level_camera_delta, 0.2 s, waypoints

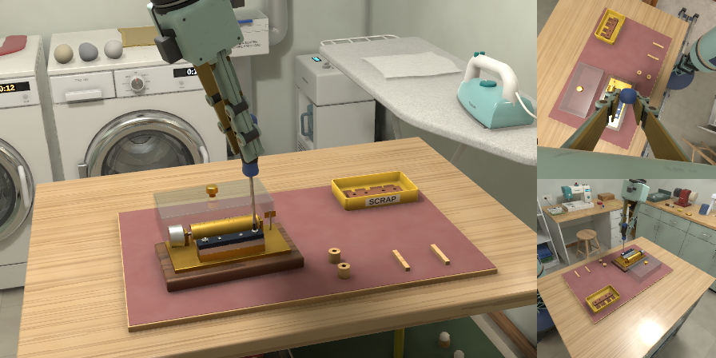R -52 412 1061, 29 95 13, 48 -3 -88, 30. Camera 652, -1 41 91, 100 3 0

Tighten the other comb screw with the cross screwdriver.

R499502505501542501470
